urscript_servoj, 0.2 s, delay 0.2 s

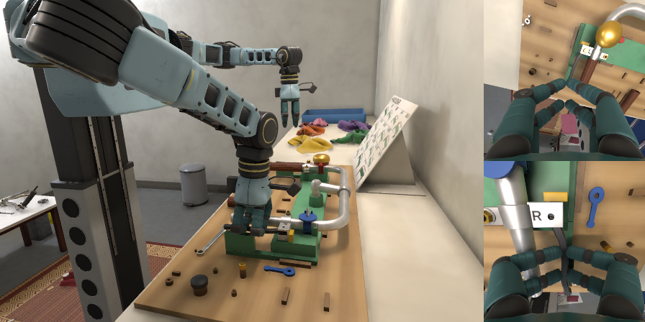R joints 85 37 -117 104 -99 64 -22, 404 -150 54, -6 0 -100, 1 -100 0, 3, tips 19 -10 108, 19 9 108, -19 9 108, -19 -10 108. L joints 78 84 -84 114 -93 86 -45, 404 367 205, 0 0 -100, 25 -97 0, 0, tips 19 10 130, 19 -6 128, -19 -7 128, -19 9 129. Torso joints 748. Base. Camera 564 -675 364, -30 92 -26, 95 30 -6
servoj([1.4889, 0.6526, -2.0488, 1.8144, -1.7221, 1.1107, -0.3774]) # right
rq_move(248) # right
set_thumb([0.019, -0.010, 0.108]) # right
set_index([0.019, 0.009, 0.108]) # right
set_middle([-0.019, 0.009, 0.108]) # right
set_ring([-0.019, -0.010, 0.108]) # right
servoj([1.3627, 1.4624, -1.4584, 1.9974, -1.6260, 1.4932, -0.7813]) # left
rq_move(255) # left
set_thumb([0.019, 0.010, 0.130]) # left
set_index([0.019, -0.006, 0.128]) # left
set_middle([-0.019, -0.007, 0.128]) # left
set_ring([-0.019, 0.009, 0.129]) # left
set_torso([0.748])
set_base([0.000, 0.000, 0.0000])

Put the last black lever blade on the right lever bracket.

servoj([1.4874, 0.6440, -2.0430, 1.7926, -1.7110, 1.1131, -0.3928]) # right
rq_move(255) # right
set_thumb([0.019, -0.004, 0.104]) # right
set_index([0.019, -0.001, 0.100]) # right
set_middle([-0.019, -0.001, 0.100]) # right
set_ring([-0.019, 0.001, 0.101]) # right
servoj([1.3625, 1.4609, -1.4586, 1.9954, -1.6261, 1.4931, -0.7819]) # left
set_thumb([0.019, 0.003, 0.126]) # left
set_index([0.019, 0.004, 0.122]) # left
set_middle([-0.019, 0.004, 0.122]) # left
set_ring([-0.019, -0.002, 0.123]) # left
